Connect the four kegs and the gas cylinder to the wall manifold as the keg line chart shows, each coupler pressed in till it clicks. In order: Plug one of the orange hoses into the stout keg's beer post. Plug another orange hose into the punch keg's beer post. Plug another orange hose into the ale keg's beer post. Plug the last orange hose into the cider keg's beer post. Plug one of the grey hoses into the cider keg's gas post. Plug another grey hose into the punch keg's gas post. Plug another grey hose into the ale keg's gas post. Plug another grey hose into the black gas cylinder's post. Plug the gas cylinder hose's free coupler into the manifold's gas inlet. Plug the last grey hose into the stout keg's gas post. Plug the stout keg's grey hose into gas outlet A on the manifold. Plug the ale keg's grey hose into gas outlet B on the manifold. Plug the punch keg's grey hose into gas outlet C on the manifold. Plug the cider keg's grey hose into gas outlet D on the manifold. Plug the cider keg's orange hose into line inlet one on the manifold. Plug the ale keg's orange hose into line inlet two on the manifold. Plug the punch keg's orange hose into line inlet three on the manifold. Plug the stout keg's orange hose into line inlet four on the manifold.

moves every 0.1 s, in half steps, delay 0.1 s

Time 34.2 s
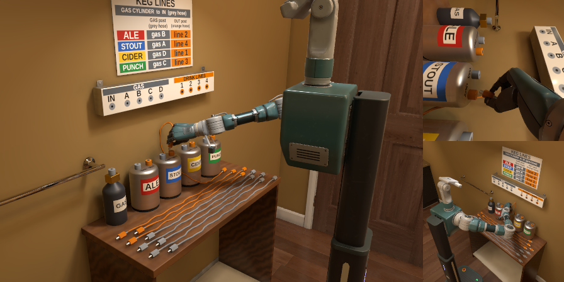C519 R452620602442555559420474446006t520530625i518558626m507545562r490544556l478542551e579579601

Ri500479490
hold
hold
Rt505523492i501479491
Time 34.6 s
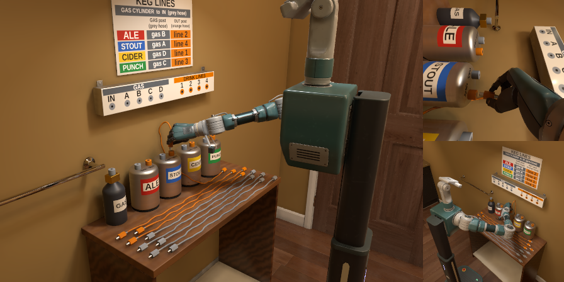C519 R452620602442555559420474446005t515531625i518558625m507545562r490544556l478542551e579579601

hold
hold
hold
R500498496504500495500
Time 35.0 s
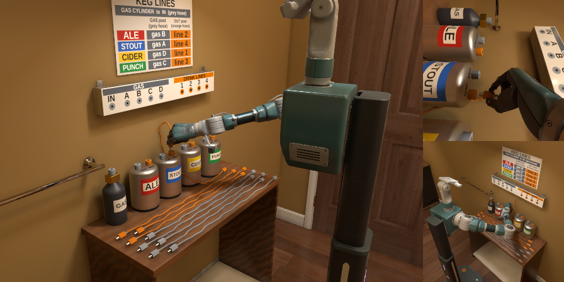C519 R452620602442555559420474446005t516531625i520558626m507545562r490544556l478542551e579579601

R500498496506500490500
R498496495507500488500
R500498496507500488500
R501498496
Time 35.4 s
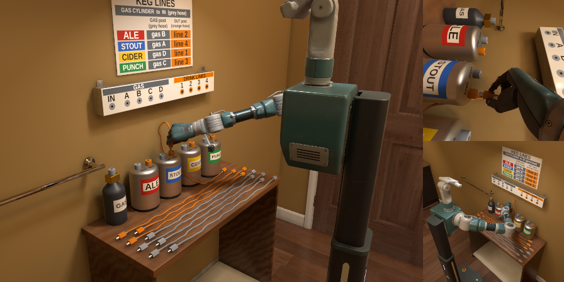C519 R452620602445557562419482445005t516531625i520558626m507545562r490544556l478542551e577576602

hold
hold
hold
hold
hold
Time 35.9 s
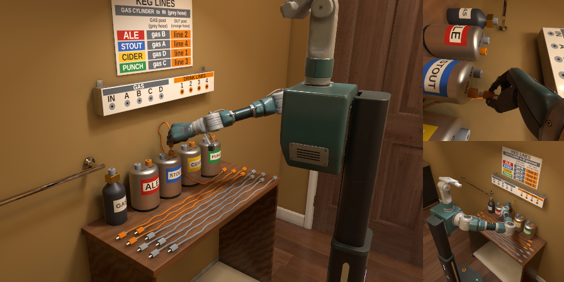C519 R452620602447557562418484444005t516531625i520558626m507545562r490544556l478542551e576574602

R501502498
R501504498
R501508498
R501510498
R503510499
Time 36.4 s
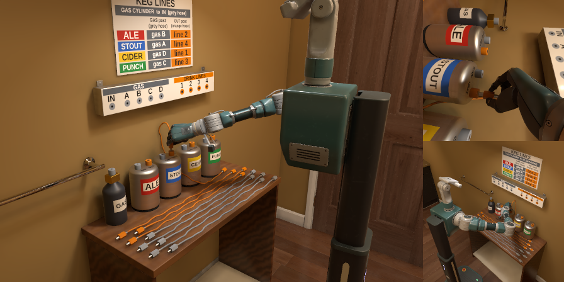C519 R452622602446557562418484444005t516531625i520558626m507545562r490544556l478542551e576574602

R503510499
R503510499t506525491i501477489
R502512501t506529489i502473487
Rt507533486i504470484
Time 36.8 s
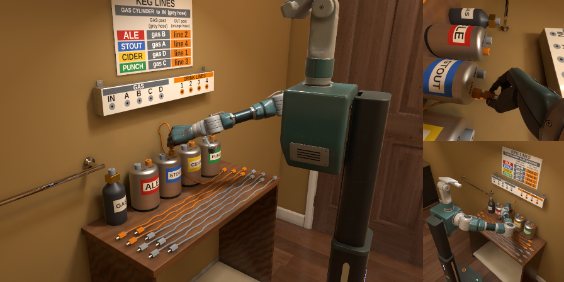C519 R453623602446557562418484444005t515531625i516558625m507545562r490544556l478542551e576576602

Rt508537483i507468483
Rt508540480i508464479
Rt508544477i509461476
hold
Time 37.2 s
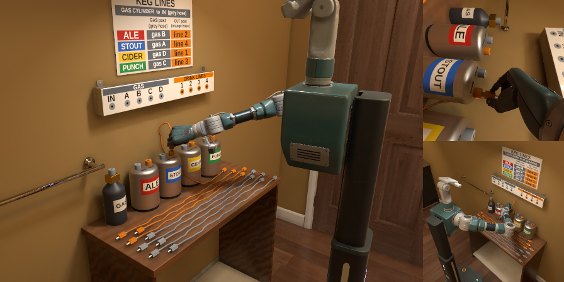C519 R453623602446557562418484444005t515531625i516558625m507545562r490544556l478542551e576576602

R498506495
R499506491t509542478
R498510493
R501514496
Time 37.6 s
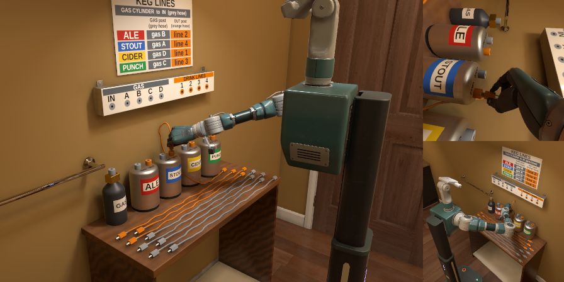C519 R453623602446557562418484444005t513532625i516558625m507545562r490544556l478542551e576576601

R503516499
R504520500
R504522500
R504526501
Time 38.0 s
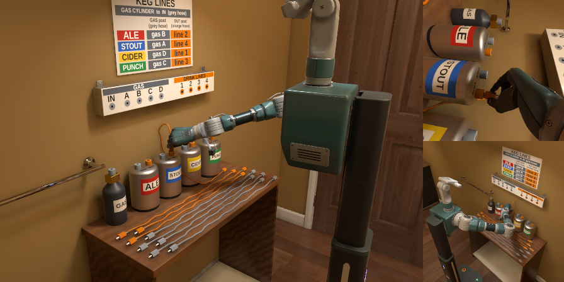C519 R453625601446556562419484444004t512532624i516558625m507545562r490544556l478542551e576577601

hold
R504522501
hold
Ri510459475
Rt509532486i507467483
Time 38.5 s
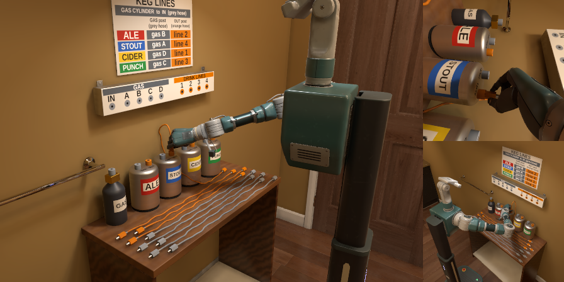C519 R453626601446556562419483444004t512533624i516559625m507545562r490544556l478542551e576579601

R502512501t503511497i502488496
R502510501t500499500i500501500
R502506501t500499500i500501500
R501502498t501498500i500501500
R500492494t501497500i500500499
R504488491t501494500i499504499m500500502r500499501l500499501
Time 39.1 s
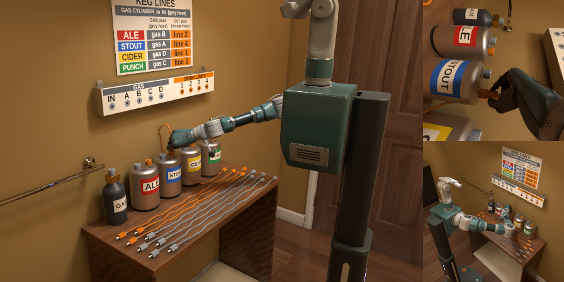C519 R453627602447557562418484444007t511531624i515562626m507545562r490544556l478542551e576578601

R508484486t502496500i499505499r500500503e502482505
R514484482i500504500m500499507r500499504l501498505e507484505
R518480471498502499500t502500500i500501500m500499504r500496505l500499503
R523480459492504499500m499499507r500498506l501499506
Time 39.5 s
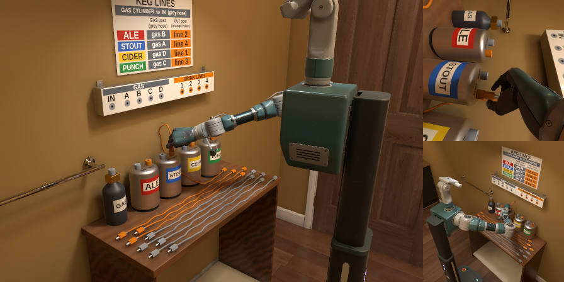C519 R454624600446557562418484444014t513526624i515567625m507544565r490543559l478540553e577576602

R526482446486508499500m499500505r500500504
R527486438482510497500t501501500m500500505r500501503l501499504
R524494430475514497500r500500502
R519500426469516496500l500500501
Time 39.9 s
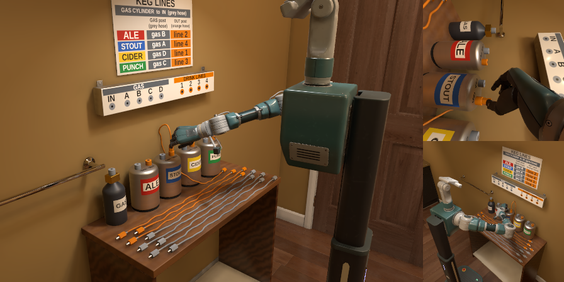C519 R460621590450563559416480450013t514527624i515567625m506543573r490541564l479539559e579575602

R514506422467518496500
R509508422467520496500
R501508421465520495500
R493512424465518495500e458520486
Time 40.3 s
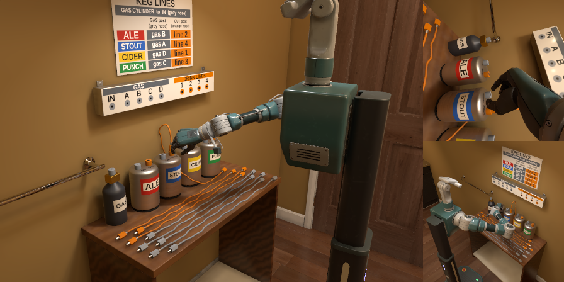C519 R463623575459577549410473466012t515528624i515567625m507543574r490541566l479539560e576580600

R484514427465518495500
R477516428467520496500
R470518428467520496500
R466518428467520496500
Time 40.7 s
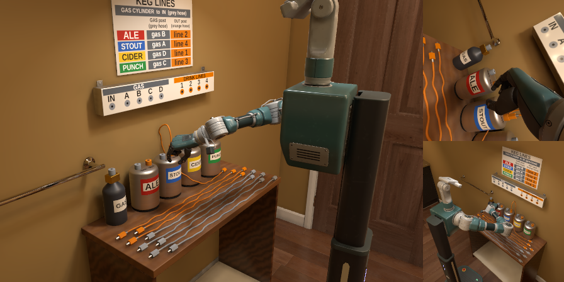C519 R460626559468589533405471486012t515528624i515567625m507543574r490541566l479539560e566585596

R465518430467518498500
R468518429465518497500e453532462
R467520431465520497500e453530460
R467520431467520496500
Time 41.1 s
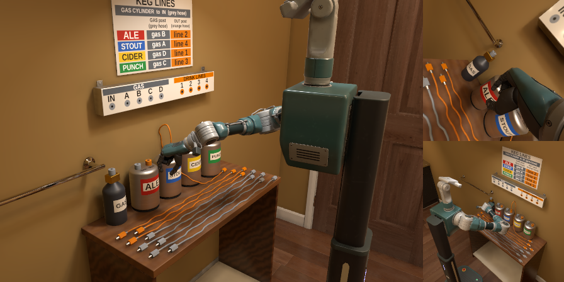C519 R454630544474595514404473506012t515528624i515567625m507543574r490541566l479539560e555593588

R466524433467518496500
R464524434467518498500
R462530440467520498500
R459536447467520498500
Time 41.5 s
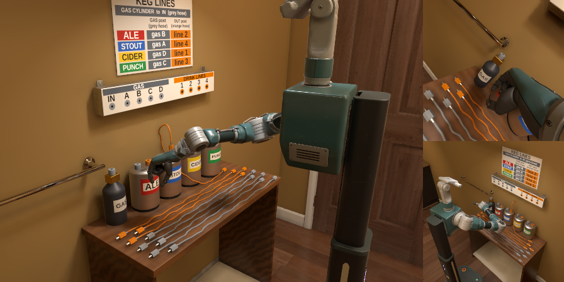C519 R446635530478597494405480525012t515528624i515567625m507543574r490541566l479539560e547600579

R456542454467518496500
R454548458465518495500e475524449
R453550460465520497500e476522447
R452552464467520498500
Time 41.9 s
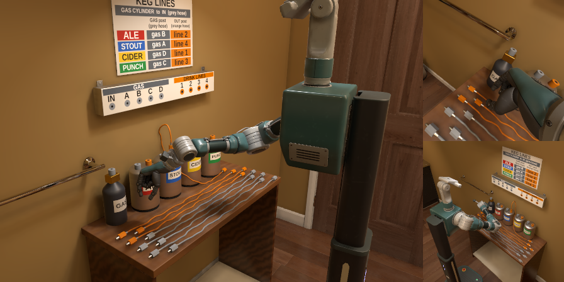C519 R437644520479594473409492541012t515528624i515567625m507543574r490541566l479539560e541607567

R455552467467520498500
R457554472468518498500
R462556481473516498500
R468556487477514497500
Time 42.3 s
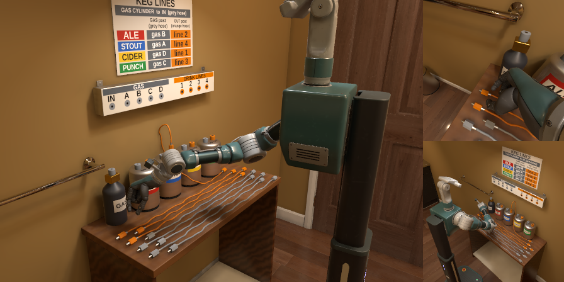C519 R427654512476586454416506554012t515528624i515567625m507543574r490541566l479539560e536611556

R476550495484510498500
R483542500489508500500
R490528503
R495516502
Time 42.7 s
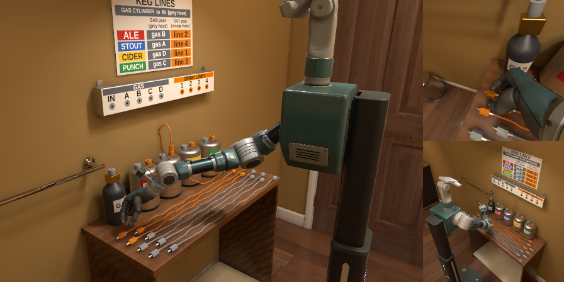C519 R422665511474580445420515559012t515528624i515567625m507543574r490541566l479539560e533613548

R499506502
R500502500
hold
hold
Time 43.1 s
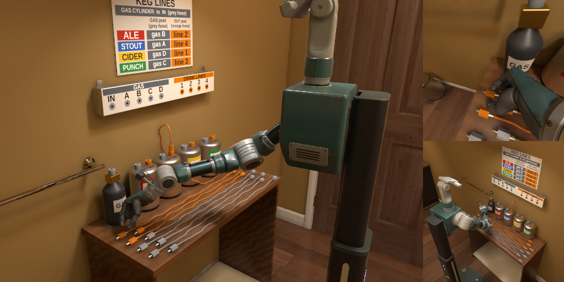C519 R421667511473579445421515559012t515528624i515567625m507543574r490541566l479539560e533613547

R496506499500498500500
R489516500500496500500e481486494
R485526500500494500500e473478492
R486534503500494500500e469476486
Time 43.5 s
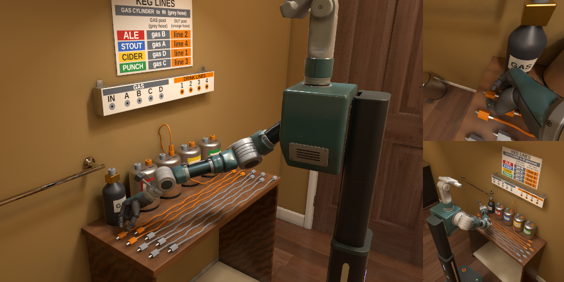C519 R419669511475579444420515558012t515528624i515567625m507543574r490541566l479539560e531612546

R490534503e474478483
R495530502e478482485
R499522502e484486487
R500512500e489490489
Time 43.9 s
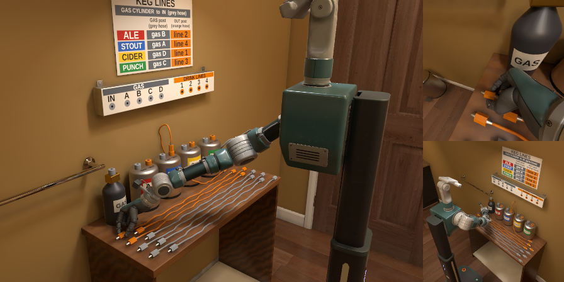C519 R417676512476579444418515556012t515528624i515566625m507543574r490541566l479539560e526608544

R503508499e492494493
Ri499502501
hold
Ri499504502
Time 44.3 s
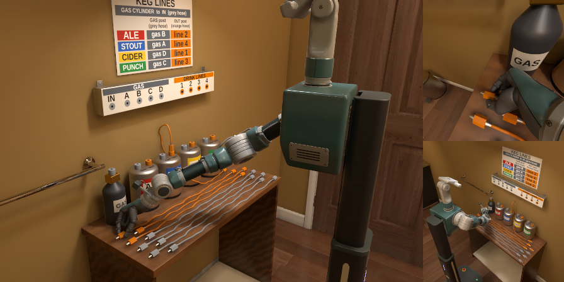C519 R416677513475579444418514556011t515528624i516563624m507543574r490541566l479539560e525606543

hold
Rt500502500i499502501
Rt500504500i500497500
Rt500504500
Rt500499500i500497500
Rt501514496i501488496m500500499r500500499l500500499
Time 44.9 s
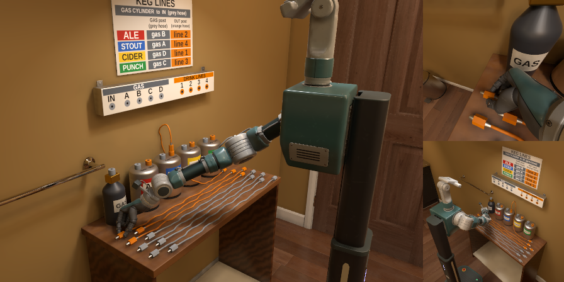C519 R416676513475579444418514556008t515529624i516562625m507543574r490541566l479539560e525606543

R507508494t503530488i504473488m500500497r500500497l500500497
Rt505541479i507464479l501500497
Rm500500497r500500497
Rt505539480i505464479m500500497r500500497l501501498
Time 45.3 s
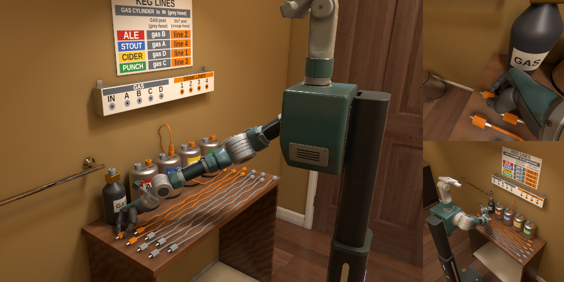C519 R416677512475579444418514556004t515532624i518559625m507543571r490541563l479539557e525606543

R505502498m500500497l501500498
R505496498m500500497r500500497l500500498
R506484496m500500497l500500498e502494518
R508468497502500501500t507536482i506467481m500500497r500501497l500500498
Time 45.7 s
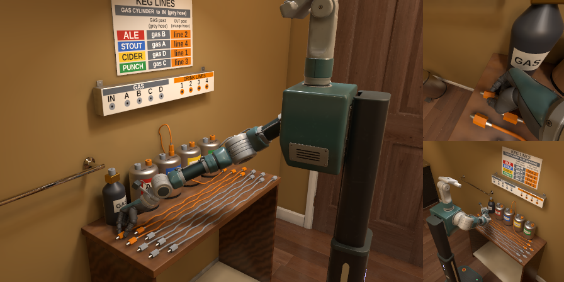C519 R417677512476579444419515556004t514532623i517559624m507544568r490541560l479539555e525606543

R510448496504498501500t508529488i504474487m500500497l500501498
R516434493506496500500t509522492i503481492m500500497r500501497l500501498
R518418492510494497500t508519494i502484494l500501498
R523408492514494497500t508523492i502481492m500501498r499501498l500501499
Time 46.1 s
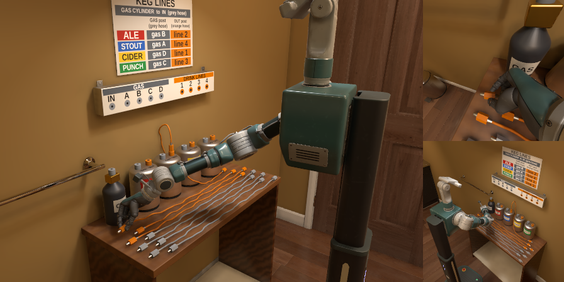C519 R418668512476580446418513556004t512532623i518559625m507544564r490541557l479540552e527605551

R526402493516492498500t507527489i502476489e500462549
R531398493518490498500t507531486i504473486r499502499l500501500e496454548
R529396497520488497500t507535484i504470484r500501500
R528396500520488497500t507538480i507467481
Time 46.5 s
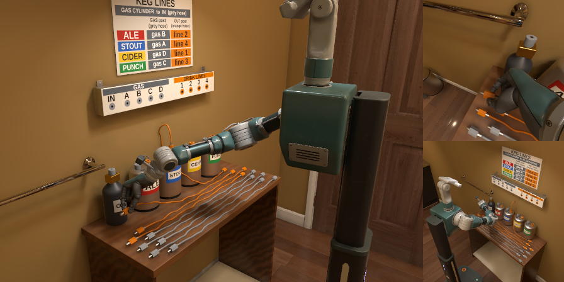C519 R424648511479586454415508553005t515532624i516559624m507545562r490543556l478541551e528598561

R525398508521490495500t507540479i507466480
R525398514521490495500i507465480e489438532
R523396518521488495500e489430532
R522396521519488497500e493432529
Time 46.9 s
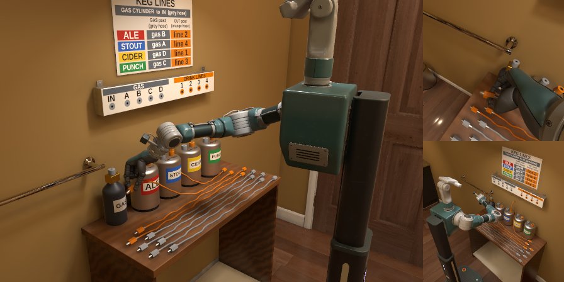C519 R429628514484592466412502547004t515532624i516559624m507545562r490543556l478542551e527587569

R521398523519490497500e496434526
R523400524520490497500
R526402527523488496500
R528410533521488495500
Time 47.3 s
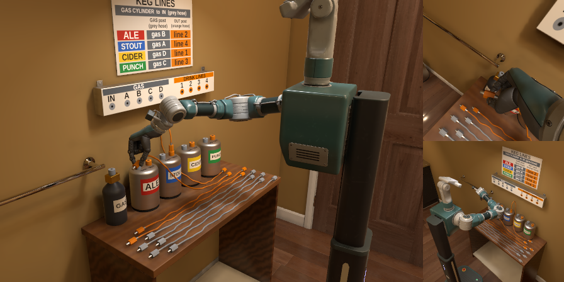C519 R434607520487597478409497541004t515532624i516559624m507545562r490543556l478542551e526574575

R534426544520490497500
R541444555520490497500t507537482i507468482
R547464566520490497500t506530487i505474488m500501500r500501499l500500499e542468545
R552480574521490495500t505522492i503482493e552472548
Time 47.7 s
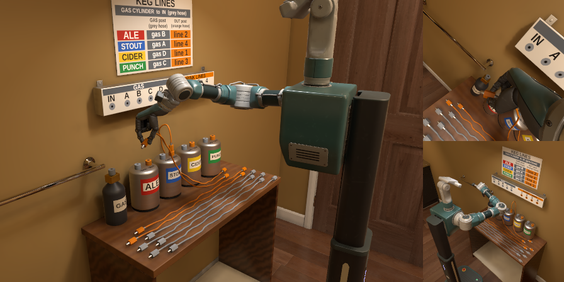C519 R441592529490599492406493533004t515532624i516559624m507545562r490543556l478542551e530564581

R557492579521490495500t505519494i503485495
R556496580520490497500
R558500581520490497500t503519494i503484494
R557500583520490497500
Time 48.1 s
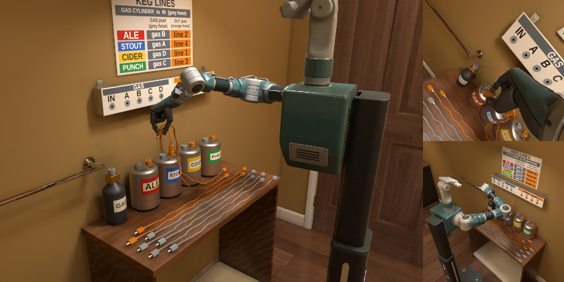C519 R452589547492600506404491525006t517532624i517560625m507545562r490544555l478542550e542560591

R557500583520490497500e581488541
R558500581520490497500
R558500581521490495500
R558500581521490495500
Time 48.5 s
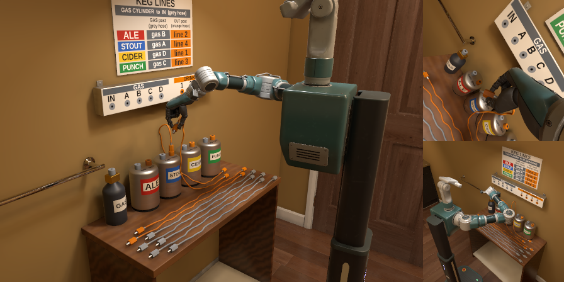C519 R464589565492598519402489517006t517532624i517560625m507546562r490544555l478542550e558558600

R557500583520490497500
R559500584520490497500t501518493i502483493r500499501l501500501
R559500584520490497500
R558500581520490497500
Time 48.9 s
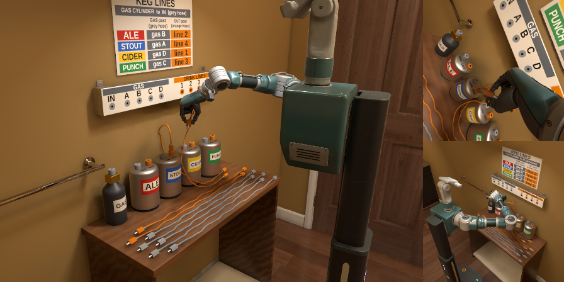C519 R476589583493594533401489508006t517532624i517560625m507546562r490544555l478542550e576558604

R558500581520490497500e587492502
R557500583520490497500e587488498
R557502585520492499500
R555506584520492499500
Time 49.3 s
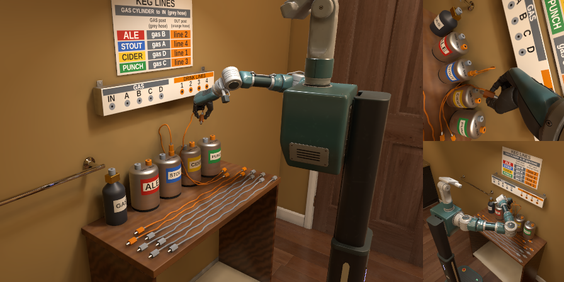C519 R488589602491588546400491499006t516531624i516559625m507546562r490543556l478542551e594557605

R549516582520490497500t502521493i502482493m500500501
R542524583522490498500t502519494i502484494
R533534584522490498500t503523492i504480492
R529542585520490497500t504527489i504476489
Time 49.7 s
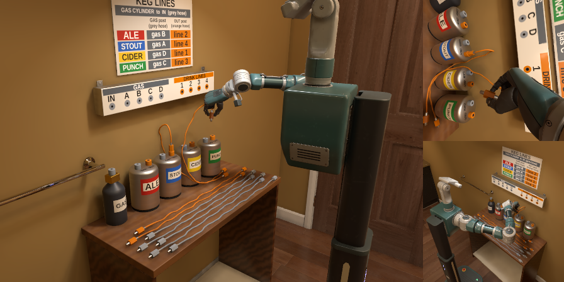C519 R497592620489581557401492491006t515531624i516559625m507545563r490543556l478542551e609557603

R525550583520490497500t505531486i505473486
R521552583520490499500t506534484i503469483
R515554581520490499500t510537481i504466480
R510552579520492499500t511539479i506465479
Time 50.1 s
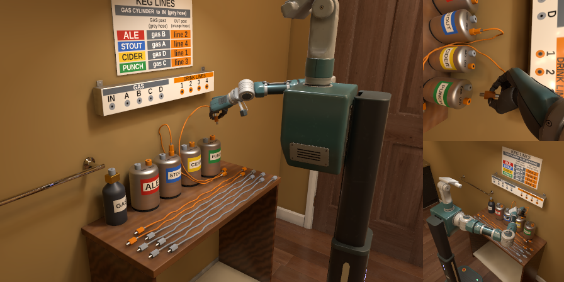C519 R502602639485572567402496483004t511533623i517559624m507546563r490543556l478542551e614558601

R499550568518494498500
R491546556513494499500t512539480i507465480
R484536541509496499500
R483528528
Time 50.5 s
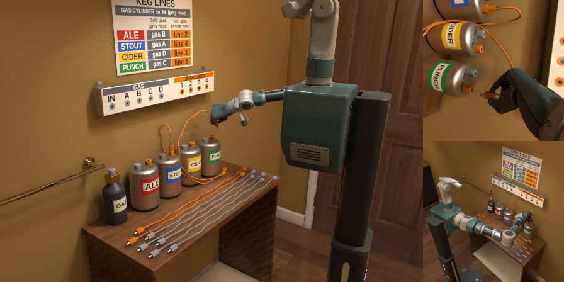C519 R502612654483564575403499478004t511533623i517559624m507546563r490543556l478542551e611561602

R483516515t512536481i506468482
R489510506t511530486i505474487m500500499r499501499e481502503
Rt510523491i503480492l500500499e490494503
Rt508518494i502485495
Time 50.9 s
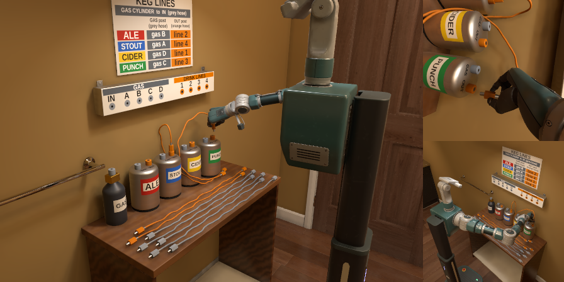C519 R499617659482563575403500477005t514533624i516559624m507546563r490543556l478542551e606563603

hold
Rt503518494i503484494
Rt501518494l500500501
hold
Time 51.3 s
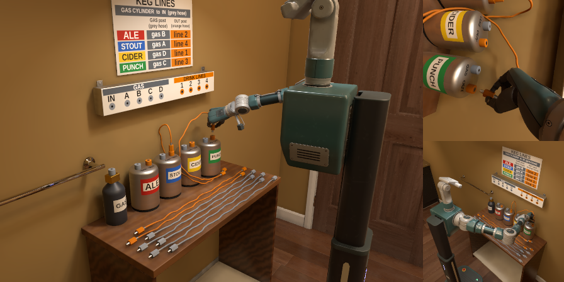C519 R499617659482563576403500477005t519532624i516560625m507546562r489544555l478542550e605562603

Rm500500501
hold
Ri502483493
hold
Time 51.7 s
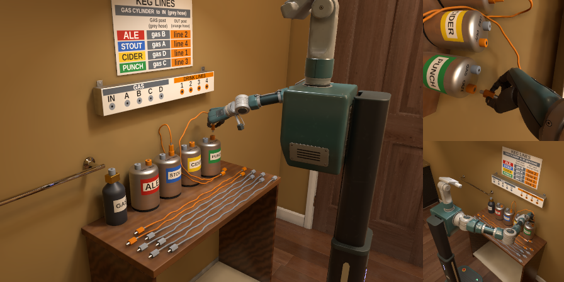C519 R499617659482563576403500477005t518532624i516560625m507545563r489544555l477542551e605562603

hold
hold
hold
Rt501518494
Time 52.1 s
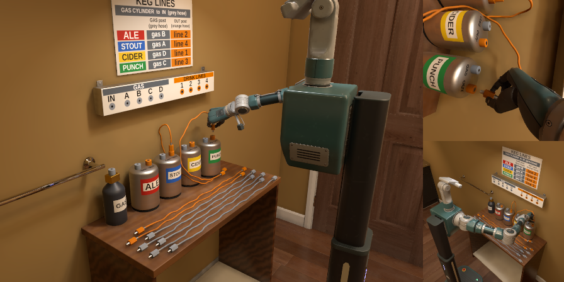C519 R499617659482563576403500477005t518532624i516560625m507545563r489544555l477542551e605562603

hold
hold
hold
hold
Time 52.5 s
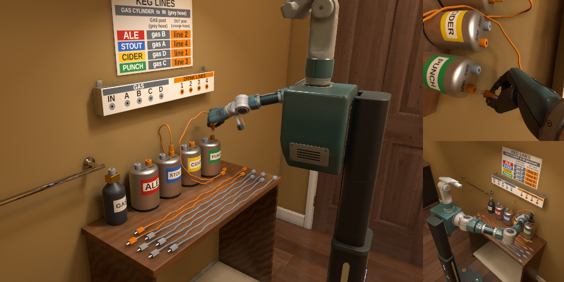C519 R499617659482563576403500477006t516532624i516560625m507545563r489544555l477542551e605562603

hold
hold
hold
hold
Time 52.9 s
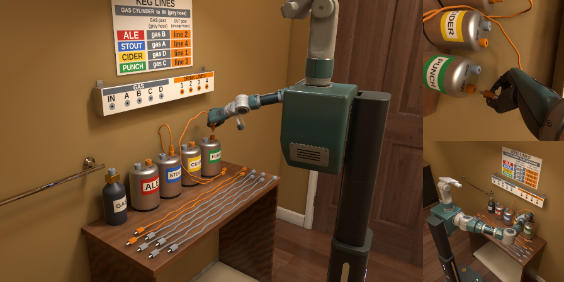C519 R499617659482563576403500477006t516532624i516560625m507545563r489544555l477542551e605562603

hold
hold
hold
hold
